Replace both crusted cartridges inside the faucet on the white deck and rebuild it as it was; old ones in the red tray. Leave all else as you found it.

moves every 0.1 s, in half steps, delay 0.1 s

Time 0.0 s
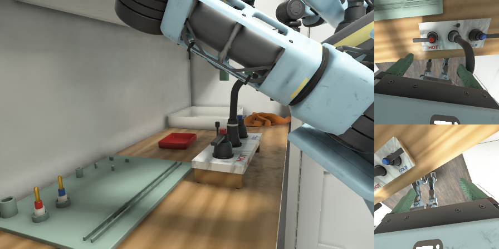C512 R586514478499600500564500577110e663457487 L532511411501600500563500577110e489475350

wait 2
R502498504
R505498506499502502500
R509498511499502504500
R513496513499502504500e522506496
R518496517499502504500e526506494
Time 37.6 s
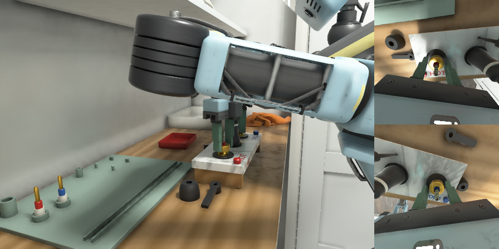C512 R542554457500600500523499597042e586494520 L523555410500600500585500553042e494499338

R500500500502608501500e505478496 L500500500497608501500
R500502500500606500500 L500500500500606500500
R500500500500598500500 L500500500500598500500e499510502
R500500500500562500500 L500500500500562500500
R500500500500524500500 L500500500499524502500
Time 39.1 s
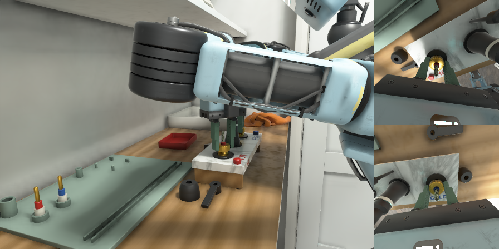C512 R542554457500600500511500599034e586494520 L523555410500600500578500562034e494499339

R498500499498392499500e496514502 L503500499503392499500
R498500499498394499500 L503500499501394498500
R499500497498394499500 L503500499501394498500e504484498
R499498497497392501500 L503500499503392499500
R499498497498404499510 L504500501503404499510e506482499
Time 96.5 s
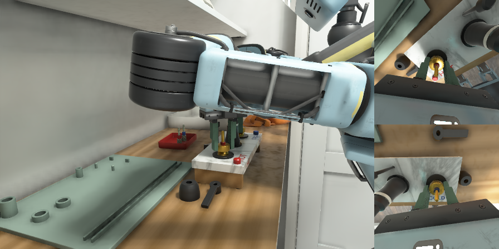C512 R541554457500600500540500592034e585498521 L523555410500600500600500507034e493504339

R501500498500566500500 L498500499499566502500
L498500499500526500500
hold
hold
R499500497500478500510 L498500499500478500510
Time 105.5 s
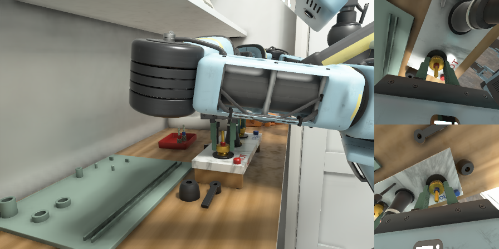C512 R541555457500600500564500577034e585498521 L523555410500600500598500478034e493506339

hold
hold
R500500500500478500510 L498500499500478500510
R500500500500452500508 L498500499500454500508
R500500500500424500500e497508501 L500500500500424500500e504488501
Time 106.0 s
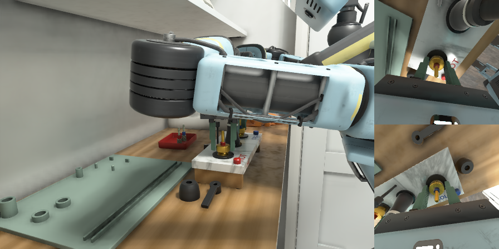C512 R541555457500600500545500589042e585499521 L523555410500600500600500500042e493505339

R500500500500400500500 L500500500502400501500
R500500500500390500500 L502500501502388501500
R500500500500386500500e496514499 L500500500500386500500e502482497
R500500500500386500500 L500500500501386498500
R500500500500388500500 L500500500502388501500
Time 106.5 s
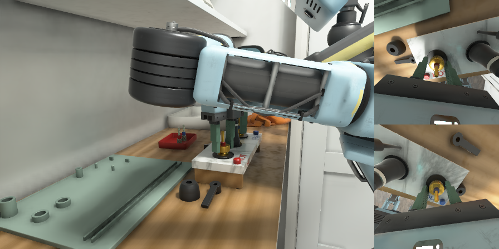C512 R541555457500600500457500590042e584502521 L523555410500600500560500580042e494501339

R500500500501388498500e496512499 L501500498502386501500e504482498
R499500502501400498484 L500500500502400501484
R500500500500454500500 L500500500501454498500
R500500500500520500500 L500500500500520500500
R499500502500570500500e503488499 L500500500498570499500e499506502
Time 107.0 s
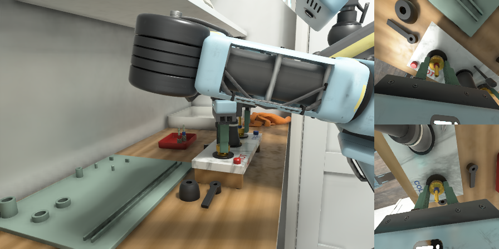C512 R541555457500600500416500554034e584505521 L523555410500600500509500600034e494499338

R499500502500600500500 L500500500498600499500
R499500502502614501500 L500500500498612499500
R499500502502614501490e504480498 L500500500497612501500e496514502
R499500502502614501500 L500500500497614501500
R499500502502614501500 L500500500499614502500
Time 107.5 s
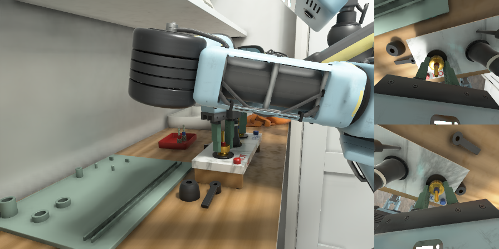C512 R541555457500600500499500600034e585501521 L523555410500600500588500547034e494503339

R500500500502612501500e504478498 L500500500499612502500e502512501
R500500500503602499510 L500500500497602501510
R500500500503548499508 L498500499499548502508
R500500500500480500500 L498500499500480500500
R500500500500428500500 L500500500500428500500e503486499
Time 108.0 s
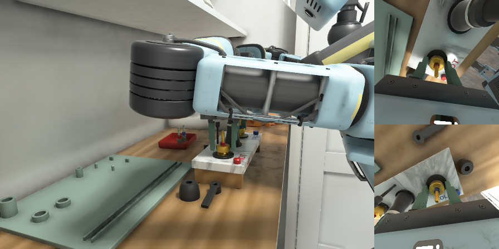C512 R541555457500600500546500589042e585498521 L523555410500600500600500500042e493506339

R500500500500400500500 L500500500500400500500
R500500500500388500500e496512499 L500500500502390501500
R500500500500386500500 L500500500502386501500
R500500500498388499500 L500500500500386500500e503484499
R500500500498388499500 L502500501500388500500
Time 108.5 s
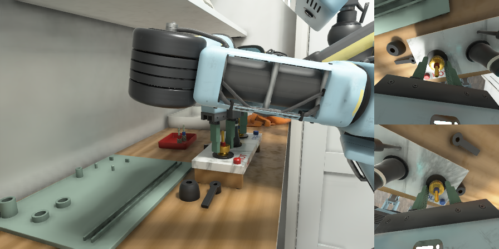C512 R541555457500600500448500585042e584502521 L523555410500600500551500586042e494502339

R500500500500386500500e497512501 L500500500502386501500e504482498
R500500500500398500480 L500500500502398501480
R500500500500454500500 L500500500501456498500
R500500500500520500500 L500500500500520500500
R499500502502572501500e501486498 L500500500500570500500e500504500
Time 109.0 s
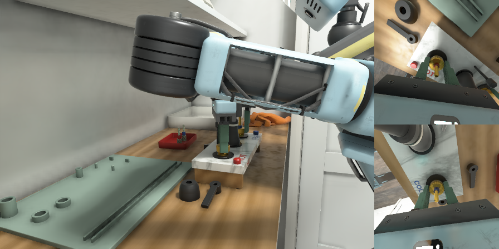C512 R541555457500600500416500554034e584505521 L523555410500600500509500600034e494500339

R499500502502600501500 L500500500498600499500
R499500502502612501500 L500500500498612499500
R499500502502614501500e502482497 L500500500498614499500e496516499
R499500502502614501500 L500500500497614501500
R500500500502616501500 L500502500499614502500
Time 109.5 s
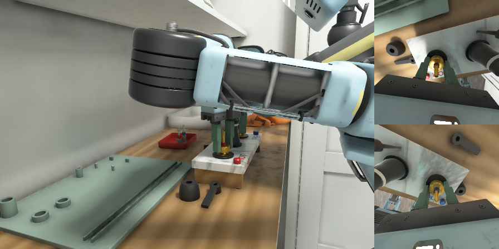C512 R541555457500600500497500600035e585501521 L523555410500600500587500549035e494503339

R500500500502618501500e504478498 L500502500499616502500e500514500
R500502500500608500500 L499502497497608501500
R500500500501568498500 L498502499497570501500
R500500500501526498500 L500500500499528502500
hold
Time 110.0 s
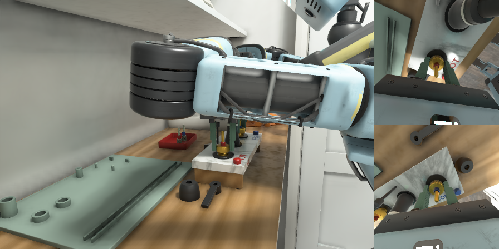C512 R541555457500600500564500577034e585498521 L523556410500600500598500478034e493506339

L500500500
L500500500502498501510
L500500500502480501508
L500500500500458500500
L500500500500442500500e503488499
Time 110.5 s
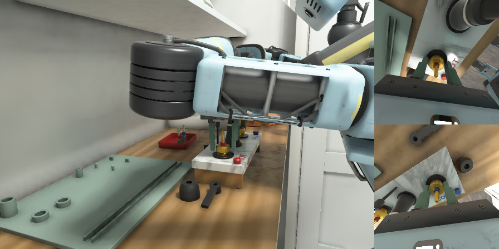C512 R541555457500600500564500577034e585498521 L523556410500600500600500492042e493506339

L500500500500434500500
L500500500502432501500
L499500502502440501480
L500500500500482500500
L500500500498526499500e500498500
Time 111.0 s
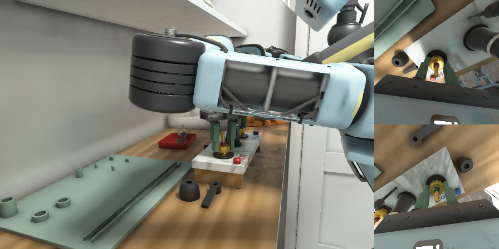C512 R541555457500600500564500577034e585498521 L523556410500600500593500536034e493504339

L500500500498554499500
L500500500500566500500
L500500500500570500500
L500500500500566500500
L500500500499542502500
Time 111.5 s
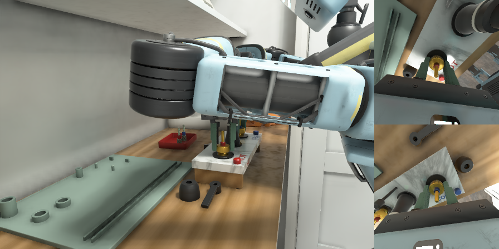C512 R541555457500600500564500577034e585498521 L523556410500600500598500482035e493506339

Le500494500
L500500500500506500500
hold
hold
R498500499500502500512 L500500500500502500512
hold
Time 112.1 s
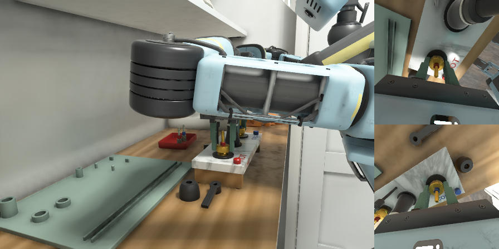C512 R541555457500600500564500577034e585498521 L523556410500600500598500478034e493506339

hold
hold
R502496501 L500496500
R502470501 L500472500
R502440501502498501500 L500442500
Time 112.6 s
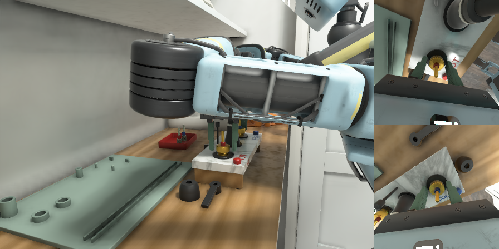C512 R541554457501600500565500576046e585497520 L523555410500600500597500478046e493505339

R503424507502490501500 L499426497500496500500
R505426513500476500500e519468501 L494424491500488500500
R514452529498446499500e530486513 L477446477500462500500
R521480544498422499503 L462474460500434500503e510478446
R523500547500410500500 L453498451500418500500e509492434
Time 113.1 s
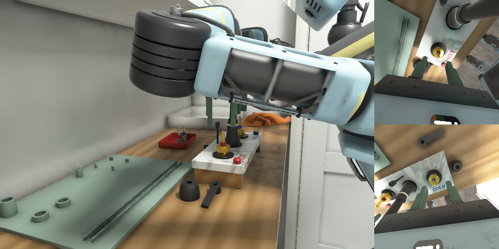C512 R544538463500600500533500594049e592492523 L518538405500600500600500505049e496496333

R523514545500406500503 L453514451500414500504e508504438
R520528538501404498500 L456532455500412500500e508512442
R516538533501406498506 L459544457500410500505e508516445
R514546529500406500500 L461550459500410500500
R515550525498406499504 L464552461502412501504
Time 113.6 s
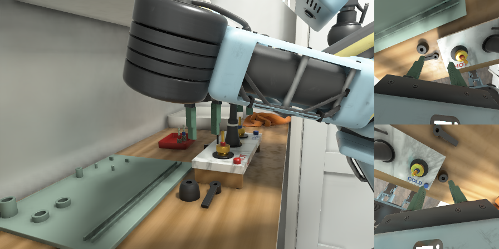C512 R549544473500600500457500590058e600503530 L508545395500600500571500571058e498500317

R511554522498410499500 L466554465502418501500
R511554520500418500500 L471554468500428500500
R508550513500442500500 L480550479500452500500e506516477
R504544508500468500500 L490542490500476500500
R502528504 L496524495499490502500
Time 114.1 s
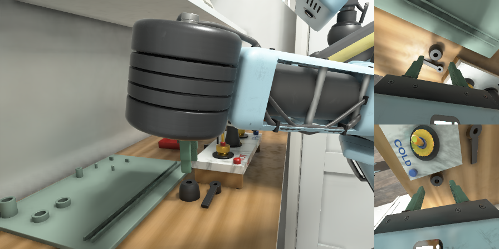C512 R552558478500600500409500542062e605513533 L500559387500600500517500599062e500506309

R500510500500498500503
L500500500
hold
hold
hold
R500516500e503502502 L500518500
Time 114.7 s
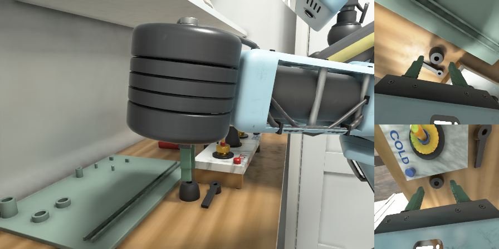C512 R552561478500600500408500540065e605513533 L500561386500600500514500599062e499506309

R500534500e503510502 L500536500
R502544501e503518502 L500544500
R502544501e503520502 L500542500
R501540498e500518500 L498540499
R501532498 L500532500
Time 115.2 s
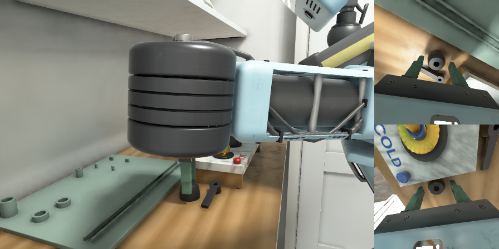C512 R552570478500600500408500540065e605518533 L500571386500600500514500599062e499511309

R500518500 L500520500
hold
R500500500
R500500500500500500478 L500498500500500500481
hold
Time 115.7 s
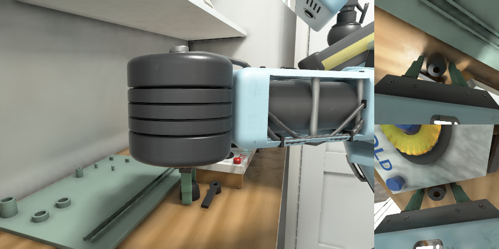C512 R552573478500600500408500540065e605519533 L500574386500600500514500599062e499512310

hold
hold
hold
R500500500500500500493 L500500500500500500494
R500500500500500500504
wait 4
R500474500 L500472500
R500444500 L500444500
